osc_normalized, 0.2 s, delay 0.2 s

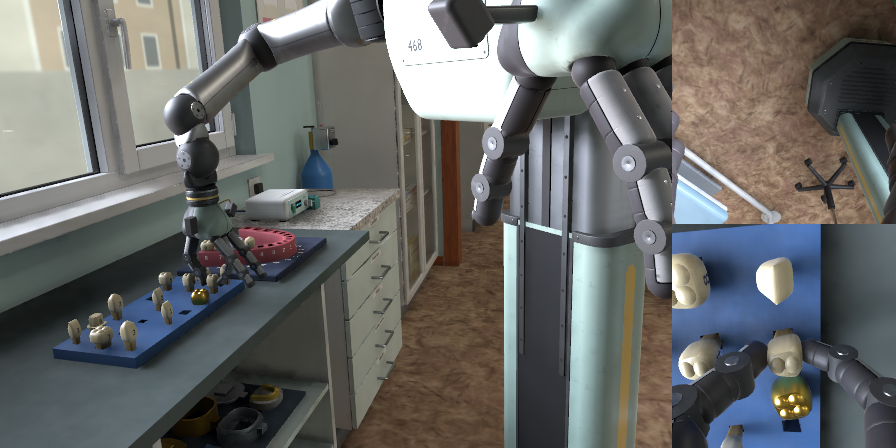R 392 -400 49, 1 0 -100, -70 72 -1, 17, tips 0 -18 145, 23 95 135, 0 17 146, -23 94 136. L 353 433 312, 0 0 -100, 0 -100 0, 126, tips 0 76 145, 23 -74 147, 0 -74 147, -23 -74 147. Base. Camera 613 668 403, -41 -88 -24, -90 43 -7

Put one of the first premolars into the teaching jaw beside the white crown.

[-0.014, -0.014, 0.166, 0.002, -0.001, -0.047, 0.96, 0.000, 0.000, 0.000, 0.000, -0.023, 0.016, 0.000, 0.000, 0.000, 0.000, -0.030, 0.019, 0.000, 0.000, 0.000, 0.000, 0.000, 0.000, -1.00, 0.000, 0.000, 0.000, 0.000, 0.000, 0.000, 0.000, 0.000, 0.000, 0.000, 0.000, 0.000, 0.000, 0.000, 0.000]
